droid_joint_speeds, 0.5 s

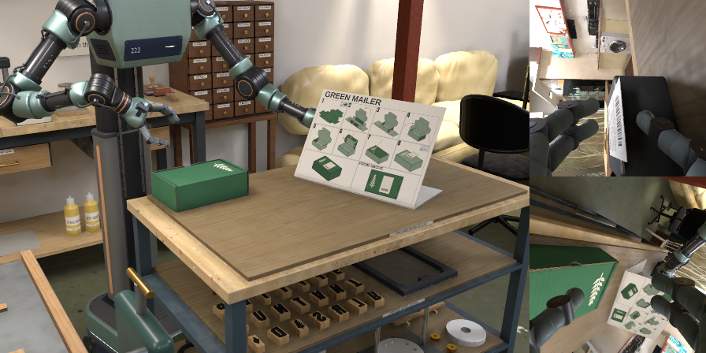R joints -19 40 133 77 -65 -78, 370 -141 191, 27 76 -58, -32 64 69, 64, tips 0 -42 146, 12 40 146, -12 40 147. L joints 27 19 43 -87 -25 111, 694 575 91, 76 63 -17, -13 -11 -99, 36, tips 0 27 145, 12 -26 147, -12 -26 146. Torso joints 841. Base. Camera 1721 -1143 636, -65 68 -33, 72 69 0

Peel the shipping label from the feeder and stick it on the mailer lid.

[0.00, 0.00, 0.00, 0.00, 0.00, 0.00, 0.49, 0.000, 0.000, 0.000, 0.000, 0.000, 0.000, 0.000, 0.000, 0.000, 0.00, 0.00, 0.00, 0.00, 0.00, 0.00, 0.85, 0.000, -0.019, 0.000, 0.000, 0.019, 0.000, 0.000, 0.016, 0.000, 0.000, 0.000, 0.000, 0.000]
